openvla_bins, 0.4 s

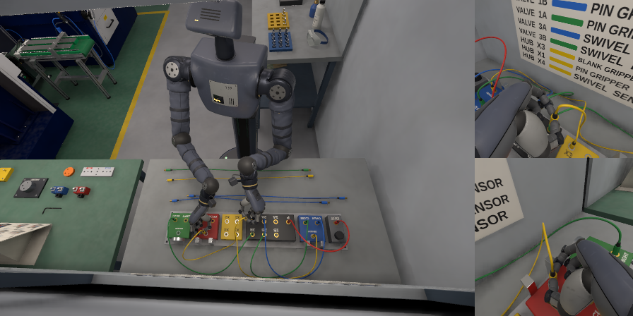R -150 336 945, 29 89 34, -92 36 -16, 2, tips 17 34 106, 20 57 109, 6 45 63, -10 44 56, -22 42 50. L 34 248 844, -37 81 46, -74 -56 38, 2, tips 18 -34 106, 19 -57 108, 6 -45 63, -10 -43 55, -22 -42 50. Base. Camera 1053, -8 -49 -87

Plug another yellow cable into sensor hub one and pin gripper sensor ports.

130 133 135 128 128 128 1 129 127 129 128 128 128 128 128 128 128 128 128 128 128 128 128 128 128 128 128 128 0 128 128 128 128 128 128 128 128 128 128 128 128 128 128 128 128 128 128
